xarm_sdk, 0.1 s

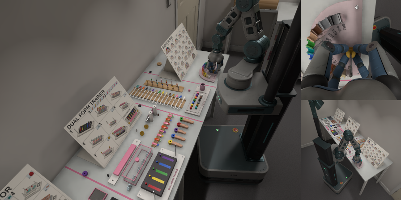R 152 -289 811, 0 0 -100, -36 93 0, 23, tips 0 -21 157, 21 0 158, 0 21 157, -20 0 158. Base. Camera 405 1003 1721, 15 -72 -68, -99 -11 -10
arm.set_servo_cartesian([152.3, -289.1, 810.8, -179.9, 0.0, -159.1])
arm.set_gripper_position(121)
arm.move_thumb(0.0, -21.0, 157.4)
arm.move_index(20.6, 0.0, 158.0)
arm.move_middle(0.0, 20.8, 157.4)
arm.move_ring(-20.3, 0.0, 158.2)
base.move(0.0, 0.0, 0.0)

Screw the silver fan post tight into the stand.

arm.set_servo_cartesian([151.6, -288.4, 810.8, -179.9, 0.0, -180.4])
arm.set_gripper_position(111)
arm.move_thumb(0.0, -20.3, 157.2)
arm.move_index(17.7, 0.0, 156.0)
arm.move_middle(0.0, 18.6, 157.2)
arm.move_ring(-17.4, 0.0, 156.2)
